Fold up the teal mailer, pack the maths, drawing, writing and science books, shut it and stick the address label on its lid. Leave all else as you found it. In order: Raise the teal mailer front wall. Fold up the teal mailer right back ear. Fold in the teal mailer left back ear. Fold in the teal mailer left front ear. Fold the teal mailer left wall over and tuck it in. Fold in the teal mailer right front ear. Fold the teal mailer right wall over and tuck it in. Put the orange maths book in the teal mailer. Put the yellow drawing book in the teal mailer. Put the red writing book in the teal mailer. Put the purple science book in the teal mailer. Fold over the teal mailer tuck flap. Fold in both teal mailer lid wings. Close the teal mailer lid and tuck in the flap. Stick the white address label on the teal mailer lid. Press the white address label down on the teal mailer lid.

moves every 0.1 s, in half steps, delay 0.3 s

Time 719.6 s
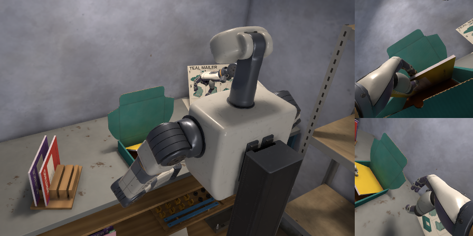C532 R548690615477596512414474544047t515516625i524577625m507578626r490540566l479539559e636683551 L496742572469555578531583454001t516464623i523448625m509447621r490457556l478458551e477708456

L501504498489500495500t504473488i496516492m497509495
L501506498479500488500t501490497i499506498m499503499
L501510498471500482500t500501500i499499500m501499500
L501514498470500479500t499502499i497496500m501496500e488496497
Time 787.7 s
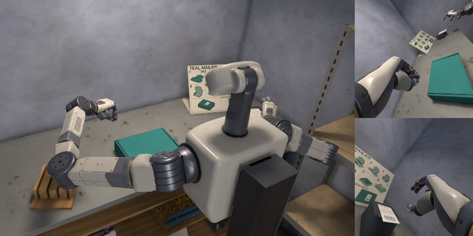C532 R640721642514546588507411545041t515519624i523575625m506575625r490540566l479539559e672700519 L446703561524591535451542424000t515459624i524450625m507450625r491458560l479460554e429683448

R498506499 L500506500
R500520500e500518500 L500518500e499518502
R500536500e500536500 L500536500e499536502
R500552500e500550500 L499550502e500550500
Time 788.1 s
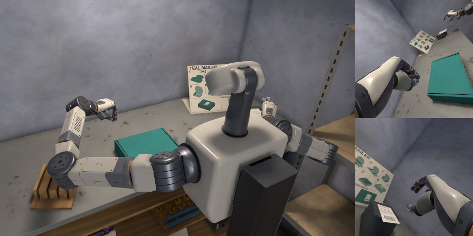C532 R640721642514546588507411545041t515519624i523575625m506575625r490540566l479539559e672700519 L446703561524591535451542424000t515459624i524450625m507450625r491458560l479460554e429683448

R499558502e496554500 L499558502e502554501
R500556500e496552500 L500556500e502550501
R500546500e498546499 L500548500e500544500
R498542499e500544500 L500544500e500542500
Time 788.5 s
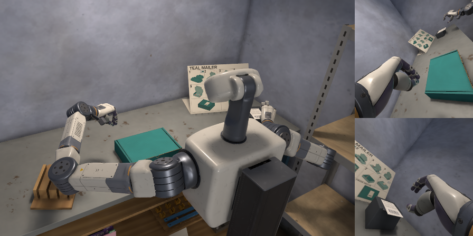C532 R640728642514546588507411545041t515519624i523575625m506575625r490540566l479539559e671706519 L446709561524591535451542424000t515459624i524450625m507450625r491458560l479460554e429688448

R500544500e500544500 L500544500e500544500
R500544500e500542500 L500542500e500544500
R500540500e502540501 L500540500e500542500
R500532500e504536502 L500532500e499538502
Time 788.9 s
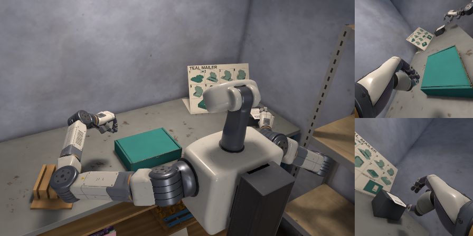C532 R640739642514546588507411545041t515519624i523575625m506575625r490540566l479539559e671716519 L446721561524591535451542424000t515459624i524450625m507450625r491458560l479460554e429698448

R500518500e504526500 L500520500e497526501
Re504510502 L500506500
hold
hold
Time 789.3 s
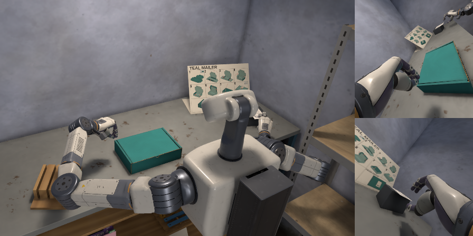C532 R640746642514546588507411545041t515519624i523575625m506575625r490540566l479539559e671724519 L446728561524591535451542424000t515459624i524450625m507450625r491458560l479460554e429706448

hold
hold
R501508512t500506500i500496500m500495500
R503512526501500498500
R507514541m500495500
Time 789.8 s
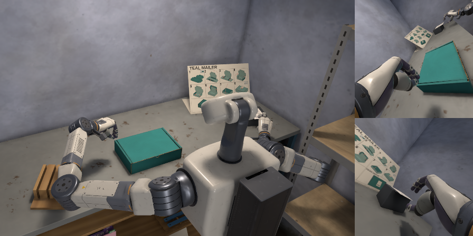C532 R640746642514546588507411545041t515519624i523575625m506575625r490540566l479539559e672725520 L446728561524591535451542424000t515459624i524450625m507450625r491458560l479460554e429707448

R507512550t500504500i500497500m500495500
R508508553t500504500i500497500m500495500
R507502552t500504500i500497500m500495500
R508500544t500504500i500497500m500495500
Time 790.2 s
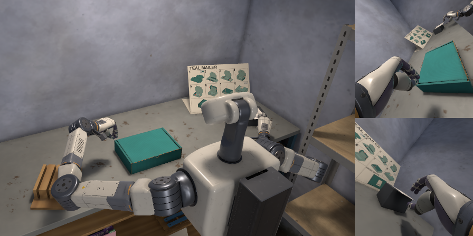C532 R641748646514545588507411545031t515524624i523571625m506570625r490540566l479539559e669726522 L446728561524591535451542424000t515459624i524450625m507450625r491458560l479460554e429707448

R505500536t500504500i500497500m500495500
R503500521t500504500i500497500m500495500
R501500512t500504500i500497500m500495500
Rt500504500i500497500m500495500
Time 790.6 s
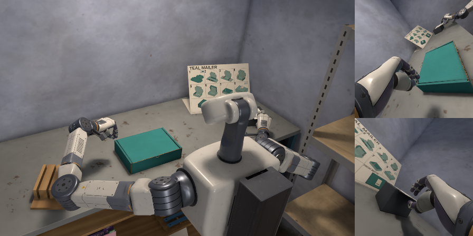C532 R642749656514545588507411545022t515529624i523568625m506564625r490540566l479539559e664729529 L446728561524591535451542424000t515459624i524450625m507450625r491458560l479460554e429707448

R502500501t500505500i500497500m500495500
Rt500505500i500502500m500495500
Rt500505500m500495500
Rt500505500m500496500
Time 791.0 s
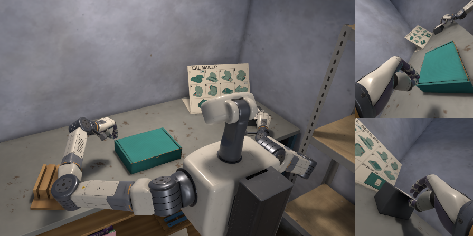C532 R643749660514545588507411545012t515534625i523564625m506558625r490540566l479539559e662730531 L446728561524591535451542424000t515459624i524450625m507450625r491458560l479460554e429707448

Rt500505498i500499500m500498499
Rt501515494i499493499m499493496r500500498l500500498
Rt503524489i499488497m499488493r500500497
Rt503524488i499488496m499486491l501500497
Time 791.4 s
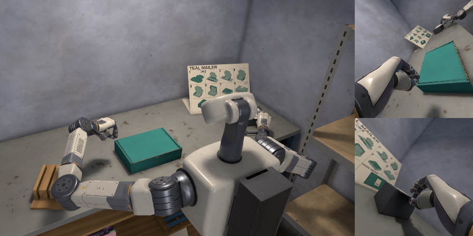C532 R643749659514545588507411545007t515538625i523566625m506553626r490540566l479539559e662730531 L446728561524591535451542424000t515459624i524450625m507450625r491458560l479460554e429707448

Rt503523489m499484491r500500497
Rm498482491r500500497l501501498
Rr500500497l500500498
Rm498482490r500500497l500500498
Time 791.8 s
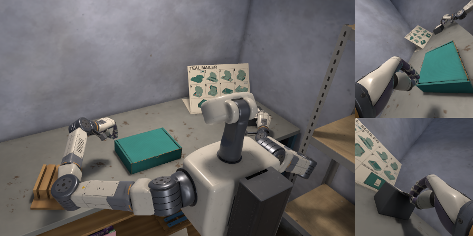C532 R643749660514545588506411544000t515543623i522555622m506555626r490540563l479539557e662730531 L446728561524591535451542424000t515459624i524450625m507450625r491458560l479460554e429708448

Re495510497
Rm497482490r500501497l500501498e484530488
R500502500e473548483
Re465554481
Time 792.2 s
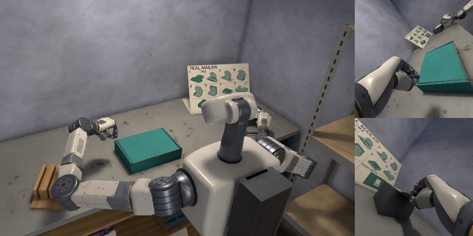C532 R643749659515545588506411544000t516543623i522554622m507555626r490540560l479540554e662730531 L446728561524591535451542424000t515459624i524450625m507450625r491458560l479460554e429708448

Rr499501499l500501498e460554481
Re465542486
hold
Rr500501499
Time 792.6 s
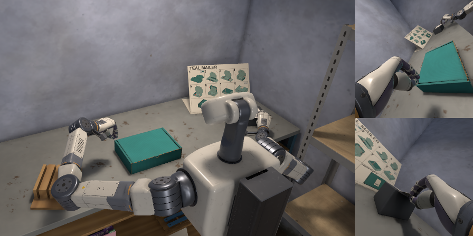C532 R643749660514545588507411544000t516543623i522554622m507554626r491541557l479541552e658737528 L446728561524591535451542424000t515459624i524450625m507450625r491458560l479460554e429708448

R500504500
hold
hold
R501484489
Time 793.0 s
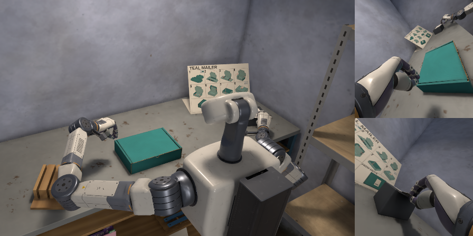C532 R643749660514545588506411544000t516543623i522554622m507554626r490542556l478541551e653742526 L446728561524591535451542424000t515459624i524450625m507450625r491458560l479460554e429707448

R504464478t503521490i500498500m497481489r500501500
R504436453
R497422437t502520491i499494498m498485491
R457434436503494504500
R415458445504488506500t501520491i498492497m499488493
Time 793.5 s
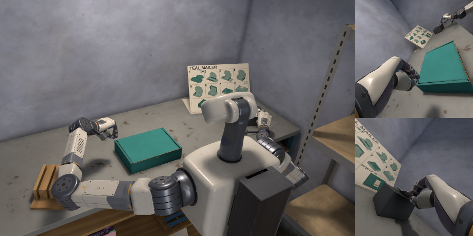C532 R643746658514545588507411545000t516544623i523556623m507552625r490543556l478541551e655741525 L446729562524591535451542424000t515459624i524450625m507450625r491458560l479460554e429707448

R388476452504486506500t501521490i499491496m499488492
R381480453505484504500
R382480451506484505500t499513495i499494498m500491495
R383478452506484507500t498514494
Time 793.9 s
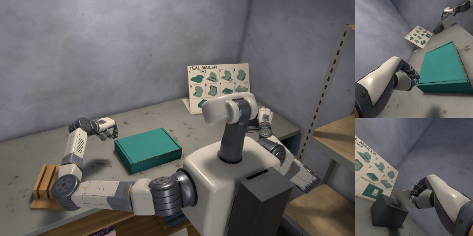C532 R636734646510544589507410544000t517544623i523557623m505549624r490543556l478541551e663738517 L446728561524590535451543424000t515459624i524450625m507450625r491458560l479460554e429707448

R383480454506484507500t498517492i499492497m498490494
R383480454504484506500t498514494i499493497m500492495
R381482453504484506500t498513495m500493496e459532512
R381480453504484506500i499494498
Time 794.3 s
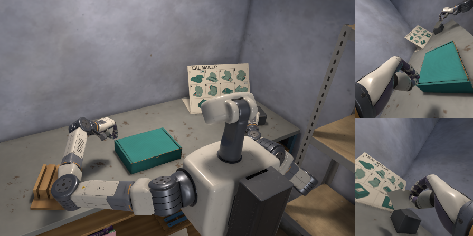C532 R612730637499541591506409541000t517543623i522557624m506549624r490543556l478541551e661741517 L446728561524591535451542424000t515459624i524450625m507450625r491458560l479460554e429707448

R382482451505484504500t497515494i499493498m498492496
R382482451505484503500
R382486449504484500500i499493497
R381490448502482496500t498513494
